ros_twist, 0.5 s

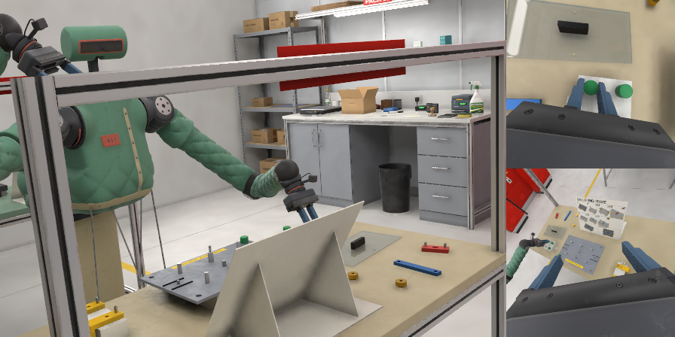R 577 -469 593, 65 39 -65, 41 -90 -13, 110. L 757 261 67, 55 -16 -82, -27 -96 0, 24. Base. Camera 1702 -1301 616, -59 78 -18, 80 59 -8

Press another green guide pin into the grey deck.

right_twist: {linear: {x: 0.000, y: 0.000, z: 0.000}, angular: {x: 0.00, y: 0.00, z: 0.00}}
right_gripper: {position: 0.110}
left_twist: {linear: {x: 0.005, y: -0.015, z: 0.108}, angular: {x: -0.01, y: -0.01, z: -0.02}}
left_gripper: {position: 0.000}
cmd_vel: {linear: {x: 0.000, y: 0.000}, angular: {z: 0.000}}
